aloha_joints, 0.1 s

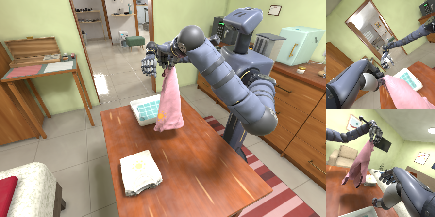R joints 67 49 -46 103 116 -55 -18, 516 -84 288, -1 59 -81, 40 74 54, 56, tips 15 11 124, 21 82 125, 4 82 125, -12 83 122, -28 85 109. L joints 99 51 -55 88 131 -81 -30, 483 161 432, 5 -39 -92, -13 91 -39, 0, tips 14 -42 124, 22 -52 126, 3 -45 125, -13 -47 122, -27 -49 109. Torso joints 571. Base. Camera 645 762 679, -17 -78 -60, -98 22 0
[1.727, 0.887, -0.966, 1.534, 2.283, -1.410, -0.516, 0.00, 0.014, -0.042, 0.124, 0.022, -0.052, 0.126, 0.003, -0.045, 0.125, -0.013, -0.047, 0.122, -0.027, -0.049, 0.109, 1.170, 0.858, -0.807, 1.800, 2.018, -0.961, -0.308, 0.58, 0.015, 0.011, 0.124, 0.021, 0.082, 0.125, 0.004, 0.082, 0.125, -0.012, 0.083, 0.122, -0.028, 0.085, 0.109, 0.571, 0.000, 0.000, 0.000]

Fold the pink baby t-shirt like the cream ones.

[1.728, 0.886, -0.966, 1.534, 2.283, -1.411, -0.516, 0.00, 0.020, -0.078, 0.104, 0.019, -0.029, 0.115, 0.006, -0.037, 0.119, -0.013, -0.047, 0.122, -0.027, -0.049, 0.109, 1.143, 0.884, -0.819, 1.838, 2.004, -0.899, -0.190, 0.58, 0.015, 0.011, 0.124, 0.021, 0.082, 0.125, 0.004, 0.082, 0.125, -0.012, 0.083, 0.122, -0.028, 0.085, 0.109, 0.571, 0.000, 0.000, -0.001]
